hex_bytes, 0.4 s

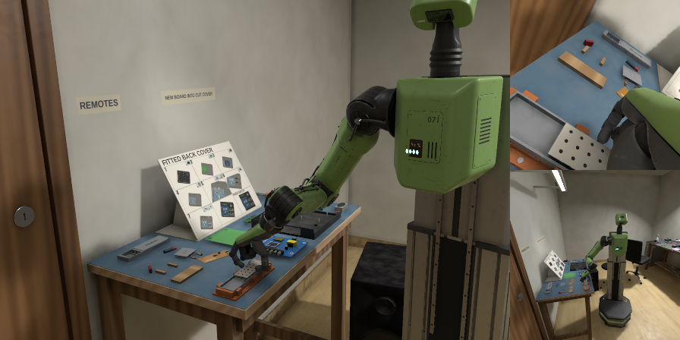R -30 514 1063, 0 100 -4, -86 2 52, 22, tips 17 21 107, 17 71 108, 6 45 63, -10 42 56. Base. Camera 534, -1 22 98, 100 3 0

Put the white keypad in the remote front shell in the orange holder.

7FE80780B80A7FF7FECD17F97D08137FF82A811800800800800800800800800800
